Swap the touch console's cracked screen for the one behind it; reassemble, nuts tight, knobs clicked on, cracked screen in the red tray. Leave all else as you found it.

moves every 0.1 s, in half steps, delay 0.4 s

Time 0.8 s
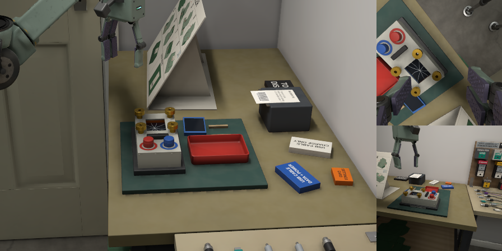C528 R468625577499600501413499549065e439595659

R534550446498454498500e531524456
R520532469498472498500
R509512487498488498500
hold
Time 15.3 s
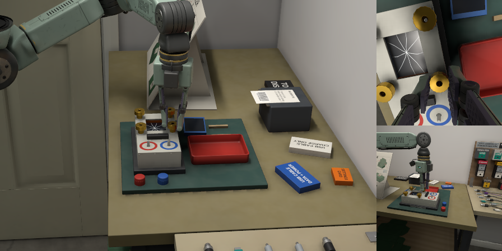C528 R495660573500600500599500490024e453609652

R500500500500628500500
R500500500500626500500e510526499
R500500500500628500500e500502500
R500500500500626500500
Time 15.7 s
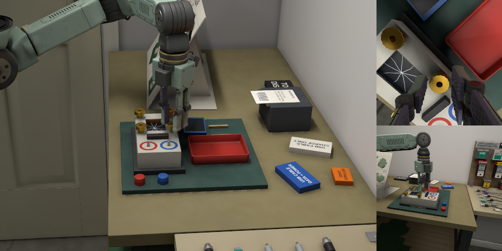C528 R495660573500600500572500430031e455613653

R500500500500626500500e498494500
R500500498500626500500e500498500
R500498500500626500500
R500500500500626500500e498498502
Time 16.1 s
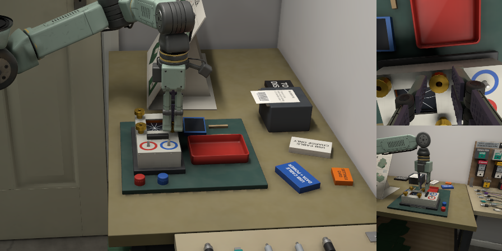C528 R495660573500600500491500400031e457619652

R500502500500626500500
R500500500500624500500e498496502
R500500500500628502500e500498500
R500500500500628500500
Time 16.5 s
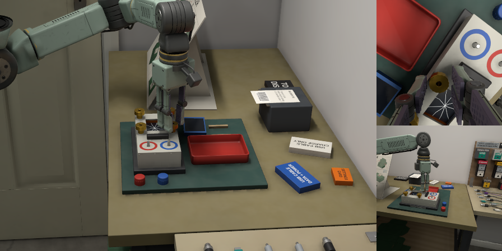C528 R495660573500600500416500445031e457620652

R500500500500626500500e498496500
R500500500500628500500
R500498500500626500500e498496500
R500500500500628500500e498496502
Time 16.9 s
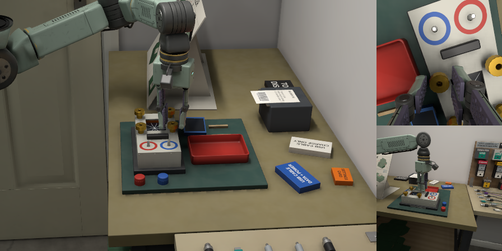C528 R495660573500600500404500529031e457619652

R500500500500628500500
R500500500500616500469e498494500
R500502500500578502500e496488500
R500500500500524500500
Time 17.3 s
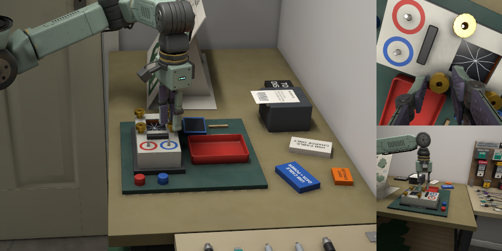C528 R495660573500600500464500593031e457619652

R500500500500456500500
R500500500500404500500
R500500500500376500500
R500500500500374500500e482458499
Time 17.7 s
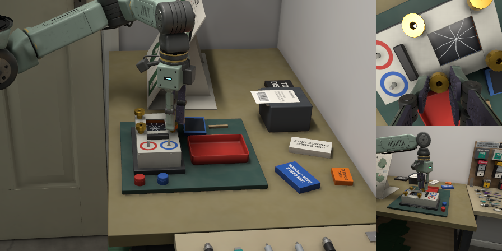C528 R495660573500600500529500596023e456618652

R500500500500372500500e490476499
R500500500500374500500e496490500
R500500500500376500500e502506502
R498500500500374500500e500500500
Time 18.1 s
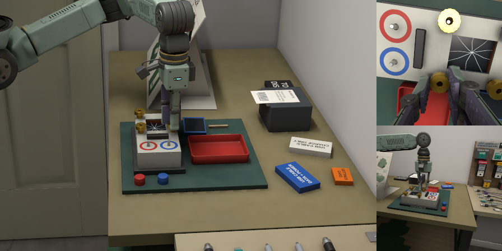C528 R495660573500600500464500593022e455613652

R498500500500374500500e498496500
R498500500500372500500e498496500
R498500500500374500500e500502500
R498500500500376500500e502504500
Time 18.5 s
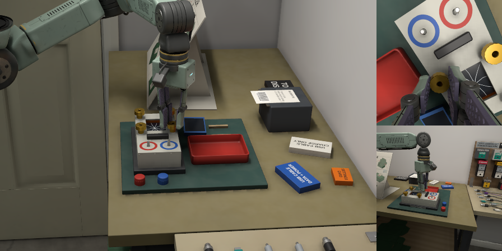C528 R495660573500600500405500531022e453610652

R498500498500374500500e502502500
R498500498500372500500e502502500
R500500498500374500500
R500500498500372500500e500500500
